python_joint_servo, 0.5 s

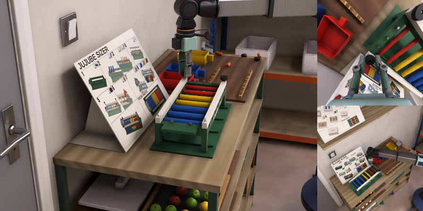R joints 42 92 172 172 0 -92 167, 647 -538 975, 0 0 -100, 49 87 0, 25. Torso joints 690. Base. Camera 1990 220 1526, -77 -50 -41, -54 84 -1
arm.servo_j([0.733, 1.599, 0.172, 0.172, 0.000, -1.599, 2.921])
arm.gripper.move(0.025)
torso.move(0.690)
base.move(0.000, 0.000, 0.000)

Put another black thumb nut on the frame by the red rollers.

arm.servo_j([0.733, 1.598, 0.173, 0.172, -0.001, -1.598, 2.927])
arm.gripper.move(0.040)
